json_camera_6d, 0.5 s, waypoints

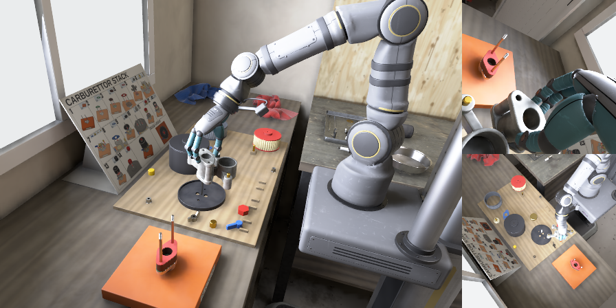R -58 3 779, -9 86 50, -83 21 -51, 35, tips 13 15 105, 20 63 105, 5 61 105. Base. Camera 1430, 9 -87 -49
{"arm": {"position": [-0.058, 0.003, 0.779], "rotation": [0.544, 0.465, -0.699, -0.834, 0.212, -0.509], "gripper": 0.035, "thumb": [0.013, 0.015, 0.105], "index": [0.020, 0.063, 0.105], "middle": [0.005, 0.061, 0.105]}, "base": [0.000, 0.000, 0.000]}

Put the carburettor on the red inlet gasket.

{"arm": {"position": [-0.110, 0.039, 0.638], "rotation": [0.140, 0.508, -0.850, -0.986, -0.004, -0.165], "gripper": 0.020, "thumb": [0.016, 0.048, 0.093], "index": [0.018, 0.046, 0.101], "middle": [0.005, 0.044, 0.099]}, "base": [0.000, 0.000, 0.001]}
